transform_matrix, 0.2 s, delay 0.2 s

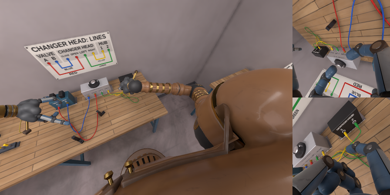R 683 -129 194, 74 4 -67, -67 -4 -74, 0, tips 0 28 137, 30 0 179, 0 -24 92, -29 0 179. L 627 344 241, 26 -56 -79, -33 71 -62, 39, tips 0 29 162, 146 0 158, 0 -29 163, -146 0 157. Base. Camera 101 -30 809, 52 -26 -81, -44 -90 0
right matrix: 0.059 -0.670 0.740 0.683 -0.998 -0.042 0.041 -0.129 0.004 -0.741 -0.672 0.194; gripper: 0.000; thumb: 0.000 0.028 0.137; index: 0.030 0.000 0.179; middle: 0.000 -0.024 0.092; ring: -0.029 0.000 0.179
left matrix: -0.906 -0.333 0.262 0.627 -0.424 0.712 -0.560 0.344 0.000 -0.618 -0.786 0.241; gripper: 0.039; thumb: 0.000 0.029 0.162; index: 0.146 0.000 0.158; middle: 0.000 -0.029 0.163; ring: -0.146 0.000 0.157
base: 0.000 0.000 0.000

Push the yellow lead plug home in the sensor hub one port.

right matrix: 0.079 -0.638 0.766 0.650 -0.997 -0.053 0.058 -0.122 0.004 -0.768 -0.640 0.215; thumb: 0.000 0.034 0.122; middle: 0.000 -0.023 0.104; ring: -0.030 0.000 0.179
left matrix: -0.906 -0.332 0.263 0.627 -0.424 0.712 -0.560 0.345 -0.002 -0.619 -0.786 0.241; thumb: 0.000 0.029 0.163; index: 0.145 0.000 0.158
